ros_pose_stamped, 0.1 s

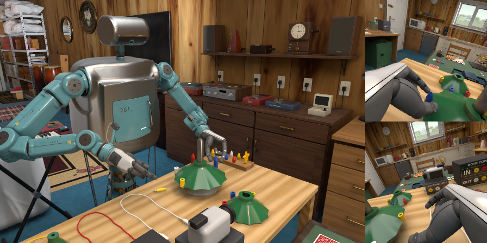R 477 -186 931, 31 76 -57, 93 -37 0, 44, tips 15 6 125, 15 87 126, 6 44 74. L 549 83 907, 47 -66 -58, -81 -58 0, 13, tips 15 -27 125, 16 -67 126, 7 -44 70. Base. Camera 1116 -676 1345, -67 68 -29, 72 70 -2
right_pose: {position: {x: 0.4771, y: -0.1861, z: 0.9314}, orientation: {x: -0.735, y: -0.496, z: -0.383, w: 0.258}}
right_gripper: {position: 0.0440}
right_thumb: {thumb_x: 0.0154, thumb_y: 0.0063, thumb_z: 0.1248}
right_index: {index_x: 0.0151, index_y: 0.0870, index_z: 0.1258}
right_middle: {middle_x: 0.0059, middle_y: 0.0437, middle_z: 0.0740}
left_pose: {position: {x: 0.5487, y: 0.0828, z: 0.9068}, orientation: {x: 0.790, y: -0.405, z: 0.409, w: 0.211}}
left_gripper: {position: 0.0133}
left_thumb: {thumb_x: 0.0152, thumb_y: -0.0270, thumb_z: 0.1246}
left_index: {index_x: 0.0156, index_y: -0.0667, index_z: 0.1260}
left_middle: {middle_x: 0.0067, middle_y: -0.0439, middle_z: 0.0704}
base: {forward: 0.0000, left: 0.0000, turn_left: 0.000}

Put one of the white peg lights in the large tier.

right_gripper: {position: 0.0435}
right_thumb: {thumb_x: 0.0154, thumb_y: 0.0064, thumb_z: 0.1248}
right_index: {index_x: 0.0152, index_y: 0.0872, index_z: 0.1258}
right_middle: {middle_x: 0.0059, middle_y: 0.0436, middle_z: 0.0748}
left_pose: {position: {x: 0.5473, y: 0.0856, z: 0.9078}, orientation: {x: 0.790, y: -0.405, z: 0.409, w: 0.211}}
left_gripper: {position: 0.0137}
left_thumb: {thumb_x: 0.0154, thumb_y: -0.0262, thumb_z: 0.1246}
left_index: {index_x: 0.0156, index_y: -0.0666, index_z: 0.1260}
left_middle: {middle_x: 0.0067, middle_y: -0.0439, middle_z: 0.0724}
